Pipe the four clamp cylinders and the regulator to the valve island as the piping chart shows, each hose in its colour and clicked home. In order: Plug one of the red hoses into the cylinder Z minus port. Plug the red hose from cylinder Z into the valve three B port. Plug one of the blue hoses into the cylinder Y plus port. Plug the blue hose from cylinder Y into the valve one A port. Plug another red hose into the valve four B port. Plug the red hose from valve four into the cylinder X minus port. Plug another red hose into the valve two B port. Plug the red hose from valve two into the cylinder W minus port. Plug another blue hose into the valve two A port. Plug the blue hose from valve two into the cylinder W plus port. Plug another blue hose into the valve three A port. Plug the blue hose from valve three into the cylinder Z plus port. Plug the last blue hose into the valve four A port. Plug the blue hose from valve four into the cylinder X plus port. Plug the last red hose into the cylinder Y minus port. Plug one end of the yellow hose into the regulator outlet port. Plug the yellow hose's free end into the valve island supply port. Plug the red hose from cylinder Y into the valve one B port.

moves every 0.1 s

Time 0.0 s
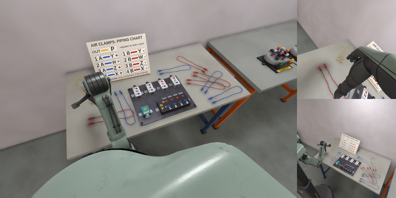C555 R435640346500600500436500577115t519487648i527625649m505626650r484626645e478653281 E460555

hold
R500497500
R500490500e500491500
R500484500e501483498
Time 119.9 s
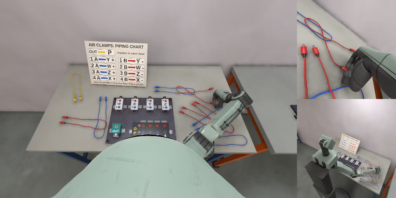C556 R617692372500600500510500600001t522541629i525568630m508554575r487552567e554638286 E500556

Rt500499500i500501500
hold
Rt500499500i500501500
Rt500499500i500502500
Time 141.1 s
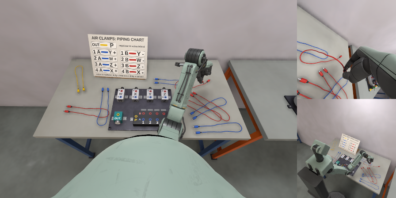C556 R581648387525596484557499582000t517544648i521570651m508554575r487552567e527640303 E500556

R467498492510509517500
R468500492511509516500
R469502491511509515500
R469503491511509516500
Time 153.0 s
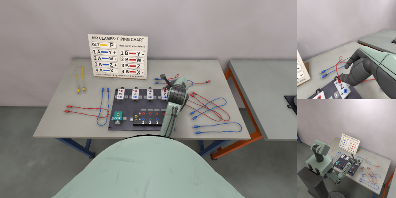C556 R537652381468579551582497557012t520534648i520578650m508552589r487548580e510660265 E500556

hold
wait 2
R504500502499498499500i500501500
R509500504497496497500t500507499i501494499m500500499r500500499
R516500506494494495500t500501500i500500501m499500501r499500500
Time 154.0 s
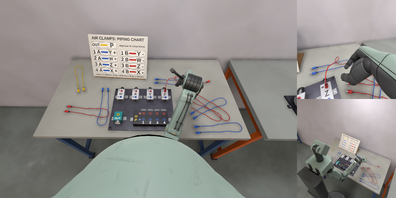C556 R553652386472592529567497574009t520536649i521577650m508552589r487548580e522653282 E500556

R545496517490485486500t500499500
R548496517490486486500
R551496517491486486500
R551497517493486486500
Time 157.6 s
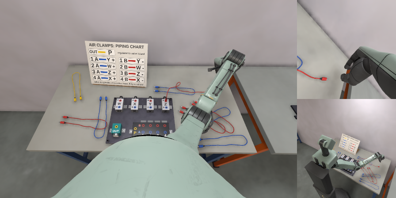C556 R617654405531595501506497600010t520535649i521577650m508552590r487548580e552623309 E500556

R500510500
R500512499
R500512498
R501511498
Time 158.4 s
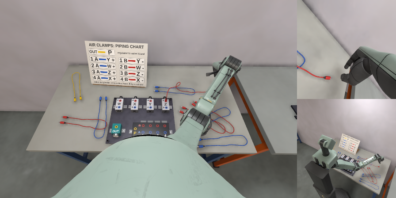C556 R617661404531595500506497600010t520535649i521577650m508552590r487548580e551625307 E500556

hold
hold
R500501500
hold
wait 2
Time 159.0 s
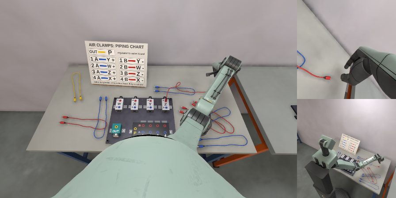C556 R617662404531595501506497600010t520535649i521577650m508552590r487548580e551625307 E500556

R499502499500499498500
R498506498500497495500
R497511498500494491500
R497515497500492487500
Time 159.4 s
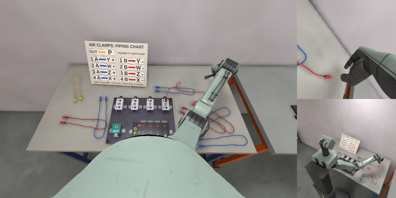C556 R617664404539592502501497600010t520535649i521577650m508552590r487548580e549629305 E500556

R496521495501490484500
R496524494502488481500
R496526493502487480500
R496526493503487480500
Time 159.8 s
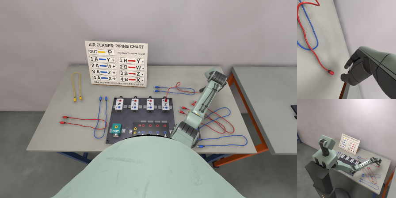C556 R616674402561578513483497598010t520535649i521577650m508552590r487548580e541640296 E500556

R497526493505488481500
R498525494505490483500
R498523495505492486500
R499520497504494489500
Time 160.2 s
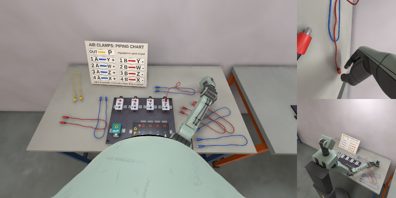C556 R616684400576559529467497594010t520535649i521577650m508552590r487548580e534648287 E500556

R499516498503497492500
R499512499502499495500
R499508500501500497500
R500505500
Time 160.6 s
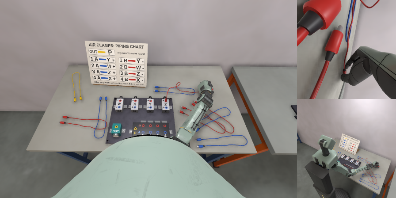C556 R616689400580551532464497593010t519535649i521577650m508552590r487548580e533649284 E500556

hold
R500503499500500500500
Ri500499499
R500503500
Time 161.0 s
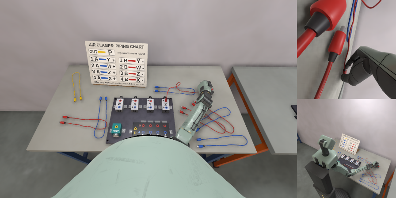C556 R616689400580550533464497593010t519536649i521577650m508552590r487548580e533649284 E500556

hold
R500504500t502500500i500499500
R500505500
hold
Rt503500500
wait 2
Rt502503500i500498500
Rt501504500i500496500
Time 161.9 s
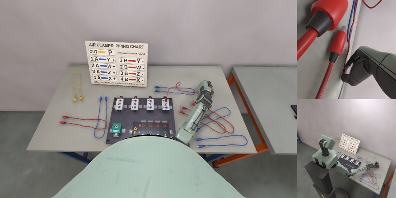C556 R616689400581549533464497593010t518535648i521576650m508552590r487548580e533649285 E500556

hold
Rt501505500i501495500
Rt501504500i501494500
R500505499t501504500i501494500
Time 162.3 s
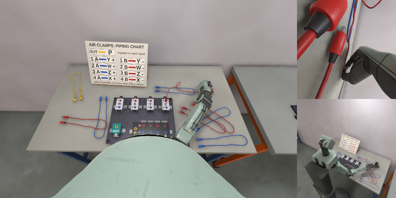C556 R616689400580549533464496593004t519540649i521574651m508552590r487548580e533649285 E500556

Rt501504500i501492499
Rt500504500i501491499
Rt501500500i501490499
Rt501506498i502489497m500500499r500500498
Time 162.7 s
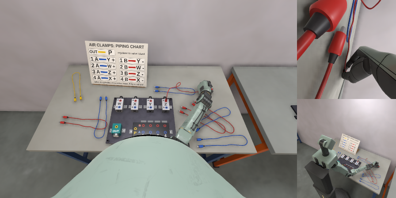C556 R616689400580549533464496593001t519542649i521572652m508552590r487548580e533649284 E500556

Rt502514495i503482493m500500496r500500496
Rt502521492i504477490
Rt502520493m500500496r500500496
Ri504476491m500500496r500500497
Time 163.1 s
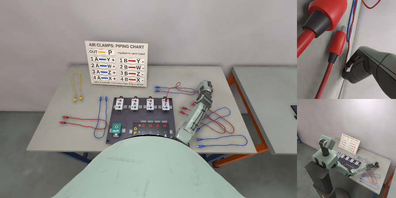C556 R616689400580549533464496593000t519544648i521571651m508553586r487548576e533649284 E500556

R500503499m500500496r500500497
R500499499m500500496r500500497
R500491499
R500481499t502516495i503480493m500500496r500501497
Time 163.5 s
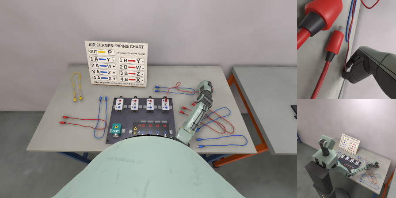C556 R615687399580550533464497593000t519544648i521570651m508553581r487548572e532650284 E500556

R500479500t501510497i502486495r500501497
R500484500t501509498i502489497m500500497r500501497
R500490500m500501497r500501497
Rt502510497r500501498
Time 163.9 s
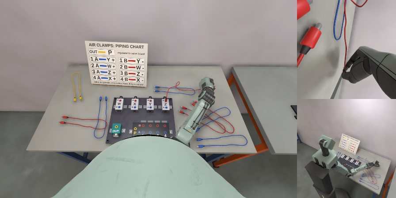C556 R616680399580550533464497593000t519542649i521570651m508553578r487550569e532650284 E500556

Rr500502499
hold
hold
R500497500t501511497i502488496
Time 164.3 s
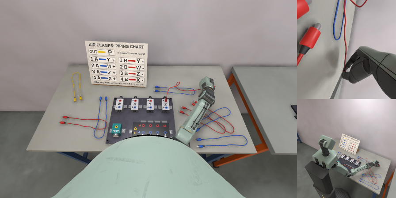C556 R615680399580550532464497593000t519543649i522570651m508554576r486552568e532650284 E500556

R500493500
R500489500
R500486500
R500484500
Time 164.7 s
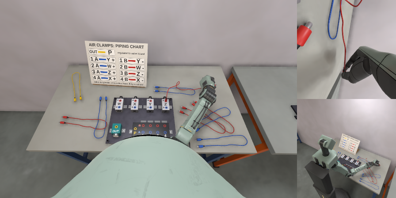C556 R615676399580550533464497593000t519542649i522570651m508554576r486552568e532650284 E500556

R500485500
R500488501
R500492500
R500496500
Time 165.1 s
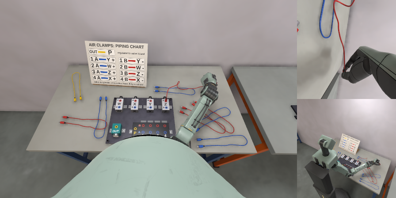C556 R615670399580550533464497593000t519542649i522570651m508554576r486552568e533649284 E500556

hold
hold
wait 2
B496500500
B485500500
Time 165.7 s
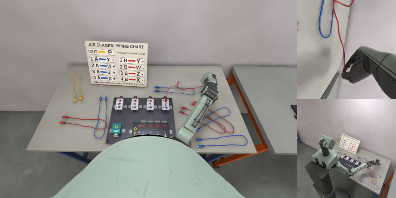C556 R615670399580550532464497593000t519542649i522570651m508554576r486552568e533649284 E500556

B471500500
B462500500
B462500500
B469500500
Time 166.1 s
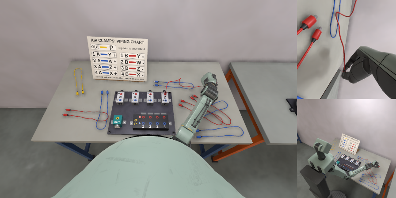C556 R615669400580550533464497593000t519543649i522570651m508554576r486552568e533649286 E500556

B481500500
Rt502512496
hold
hold
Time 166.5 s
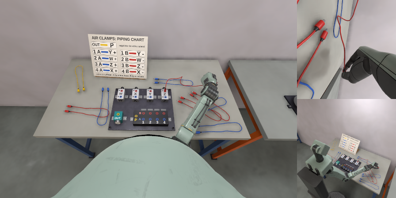C556 R615670399580550533464497593000t520543648i522570651m508554576r486552568e533649284 E500556

hold
hold
hold
R499498500499501502500
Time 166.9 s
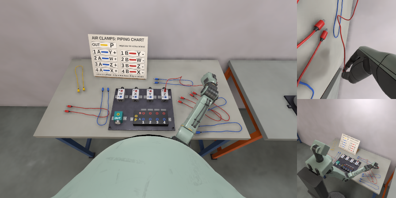C556 R615670400580550533464497593000t520543648i522570651m508554576r486552568e533649285 E500556

R497494500498502504500
R495487498498504506500
R494481497497507509500
R493476496496509512500t502512496i501487495
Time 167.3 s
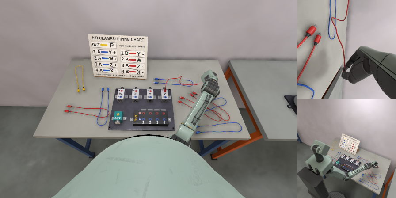C556 R613665398577559526470497595000t520543648i522570651m508554576r486552568e533648287 E500556

R491472495495511514500t502515496i502484495
R490470495496512516500t503517495i503482494
R490470494497512518500t502519493i503480493
R488472492497511518500t503521492i504478491
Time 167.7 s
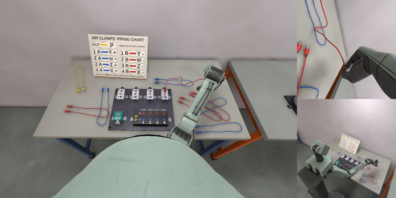C556 R608653395563577510488497599000t520543649i521570651m508554576r486552568e537643294 E500556

R486475490497511518500t503523491i504476490
R482480488498512518500
R479484486499512518500
R476489483500511518500
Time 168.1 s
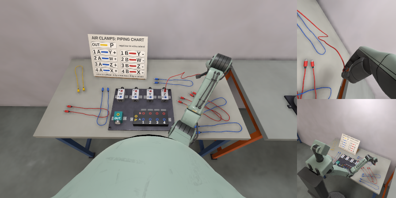C556 R600645389541591499506498600000t520544648i521570651m508554576r486552568e539638299 E500556

R474492481501511519500
R473494480502512519500
R472495479502512518500
R472496478502511518500
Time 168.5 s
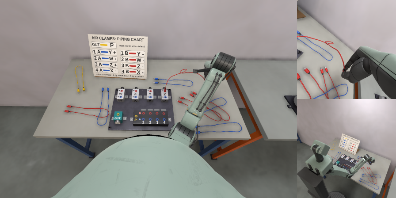C556 R586642380515599498524499597000t520544648i521570651m508554576r486552568e539640297 E500556

R472496479503510518500
R471497478504509517500
R470498478504507516500
R470500478504505514500
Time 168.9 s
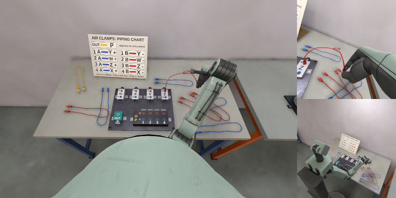C556 R572640371490599504537500593000t520544648i521570651m508554576r486552568e536645290 E500556

R470502478504504513500
R469503478504502512500
R469503478503500512500
R468504478503500511500t501523491
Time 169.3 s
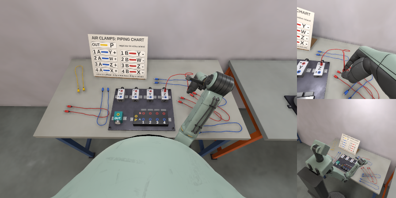C556 R558641361473596511541501591000t520544648i521570651m508554576r486552568e531651280 E500556

R468504478503500511500
R469505478503500511500
R470506478503499510500
R470510480503497508500
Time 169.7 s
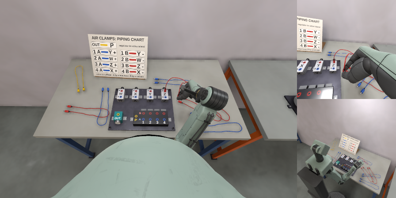C556 R545643353460591515541502591000t520544648i521570651m508554576r486552568e523657269 E500556

R472514482502495506500
R474519485500493504500t502520493i504479492
R477522488500493503500t501517494i503481493r500500499
R480524492500494501500t500511497i502488496m500501499
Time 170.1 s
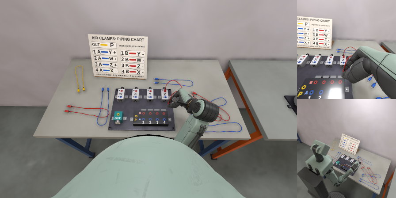C556 R532651345452587513532503595000t520544648i522570651m508554576r486552568e514661258 E500556

R482523495500495500500t500510497
R485520498500496500500
R489516500i502487496
R493511501
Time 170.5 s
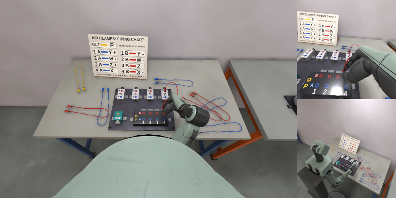C556 R526659344452587510527503596000t520543649i521570651m508555575r487552567e508662251 E500556

R496507501500500500500
R498503500
hold
hold
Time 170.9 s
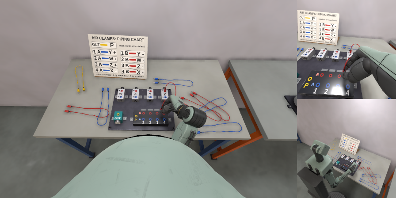C556 R524662344452587510527504596000t520543649i521570651m508555575r487552567e507662250 E500556

hold
hold
R498503501
R494506502501500499500
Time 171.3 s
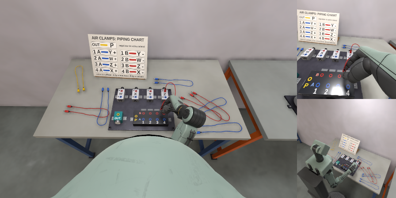C556 R523663344452587510527503596000t520543649i521570651m508555575r487552567e507662249 E500556

R490510502503500499500
R488513503504500499500
R489515503503500498500t501511497i502486496m500499501
R493514502
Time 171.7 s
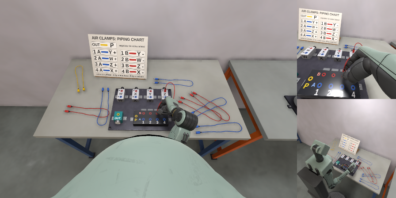C556 R519669346454588514527499596000t520543649i521570651m508554575r487552567e503662243 E500556

R497510501501500500500t501510497i502487496
R499505501
R500502500501500500500
hold
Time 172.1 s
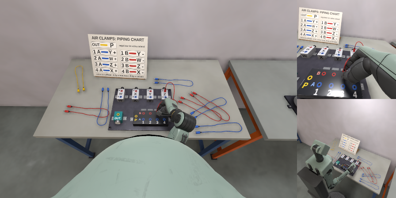C556 R518671346454587515527498596000t520542649i521569651m508554576r487552567e501662241 E500556

R500500499
hold
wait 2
R499501501
R499501501499500501500
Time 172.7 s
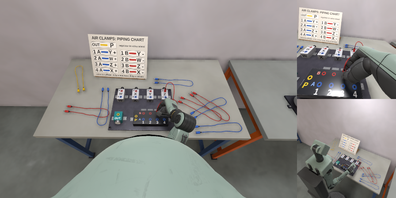C556 R518671346454587515527498596000t520542649i521569651m508554576r487552567e501662241 E500556

R500502501
R501503501
R500503500
R500502499
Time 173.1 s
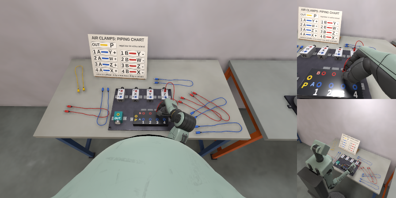C556 R518672346453587514527499596000t520542649i521569651m508554576r487552567e501662241 E500556

R500502500
R500502500
R499502500t501512497i502487496
Rt501514496i503485495
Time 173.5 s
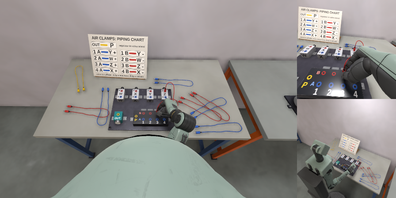C556 R518672346453587514527498596000t520542649i521569651m508554576r487552567e501662241 E500556

Rt501516495i503483494
Rt501518494i503481493
Rt501520493i503479492
R500501500t502522492i504477491
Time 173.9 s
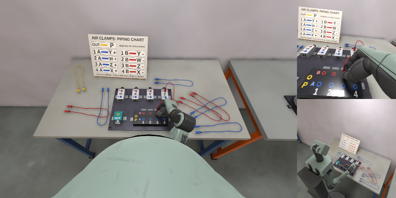C556 R518672346453587514527498596000t520543649i521569651m508554576r487552567e501662241 E500556

hold
hold
R500502500
hold
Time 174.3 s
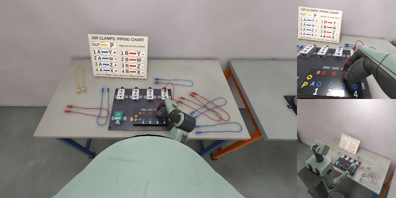C556 R518673346453587514527498596000t520543649i522569651m508554576r487552567e501662241 E500556

R500503499
R500505499
R500506500
hold
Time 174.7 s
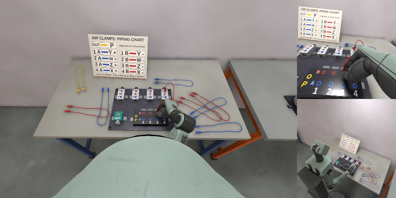C556 R518673346453587515527498596000t520543649i522569651m508554576r487552567e501662241 E500556

R500504500
hold
R500504500
hold
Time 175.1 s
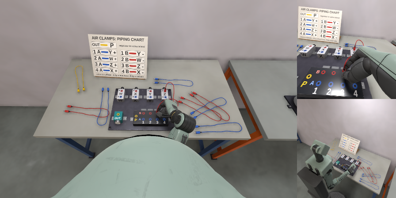C556 R519674346453587515527498596000t520543649i522569651m508554576r487552567e501662241 E500556

hold
R499502500t501511497i501488496
R499500501t499500500i500499500
Rt500499500i500501500
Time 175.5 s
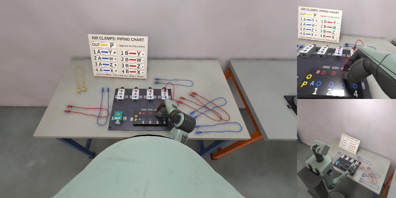C556 R518673346453587514527499596001t519542649i522570651m508554576r487552567e501662241 E500556

hold
R499500500t501500500i500501500
R498499500t500499500
Rt501496499i500504499
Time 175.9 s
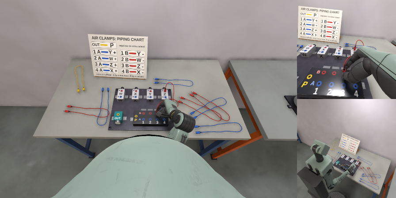C556 R518673346453587514527499596003t520541649i522572651m508554576r487552567e501662240 E500556

R499499501t501495499i500504499
R499499501t500497500
Rt499500500i499502500m500499504r500498504
R500499500i499500500m500498508r500498506
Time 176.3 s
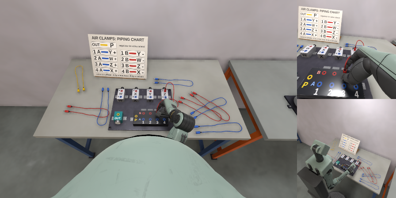C556 R518673346453587514527499596008t520537648i522576650m508553578r487550569e501662241 E500556

Ri499499500m500499510r500500508
Ri500497500m499500510r500498510
R499500500t500504501i500494500
Ri500494500
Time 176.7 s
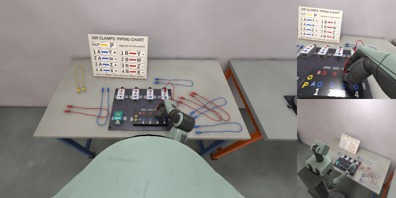C556 R517673346453587514527499596003t519540649i521572651m508552589r487548580e501662241 E500556

Rt500504500i501493499r500500501
Rt500501499i500497499
Rt501515495i502485495m500500498r500501498
Rt503527490i505473489m500500496r500500496
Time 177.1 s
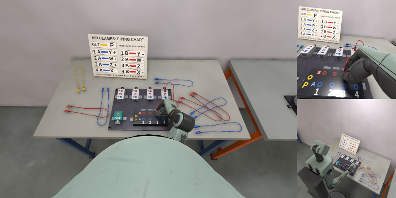C556 R517673346453587514527499596000t519541648i521569650m508553588r487549579e501662240 E500556

Rt504536485i507465483
R500501500m500500496r500500496
R501503499m500500496r500500497
R501504499r500500497
